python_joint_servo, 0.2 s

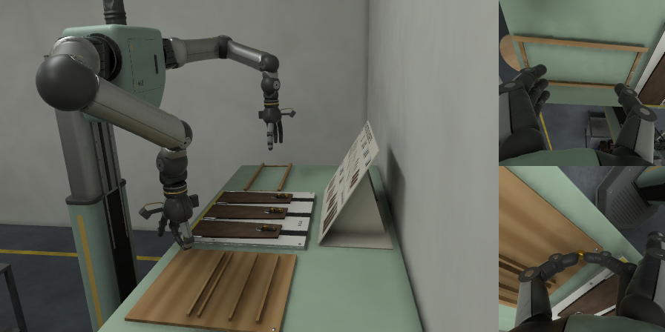R joints 82 64 -122 128 -58 -24 12, 314 -290 26, -2 2 -100, -70 71 3, 7, tips 0 -14 129, 23 96 135, 0 10 130, -23 96 135. L joints 102 67 -117 109 -74 0 -140, 456 390 145, 0 -1 -100, -1 -100 1, 105, tips 0 62 145, 23 -60 147, 0 -61 146, -23 -61 146. Torso joints 858. Base. Camera 718 -1165 505, -22 94 -28, 98 21 -6
right.servo_j([1.427, 1.115, -2.130, 2.226, -1.016, -0.427, 0.214])
right.gripper.move(0.007)
right.move_thumb(0.000, -0.014, 0.129)
right.move_index(0.023, 0.096, 0.135)
right.move_middle(0.000, 0.010, 0.130)
right.move_ring(-0.023, 0.096, 0.135)
left.servo_j([1.781, 1.178, -2.033, 1.907, -1.283, -0.003, -2.442])
left.gripper.move(0.105)
left.move_thumb(0.000, 0.062, 0.145)
left.move_index(0.023, -0.060, 0.147)
left.move_middle(0.000, -0.061, 0.146)
left.move_ring(-0.023, -0.061, 0.146)
torso.move(0.858)
base.move(0.000, 0.000, 0.000)

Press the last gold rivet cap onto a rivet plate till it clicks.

right.servo_j([1.464, 1.102, -2.100, 2.243, -1.072, -0.389, 0.277])
right.gripper.move(0.000)
right.move_thumb(0.000, -0.011, 0.127)
right.move_index(0.023, 0.090, 0.139)
right.move_middle(0.000, 0.007, 0.128)
right.move_ring(-0.023, 0.092, 0.138)
left.servo_j([1.780, 1.176, -2.034, 1.905, -1.283, -0.003, -2.443])
left.gripper.move(0.106)
left.move_thumb(0.000, 0.063, 0.145)
left.move_index(0.023, -0.061, 0.147)
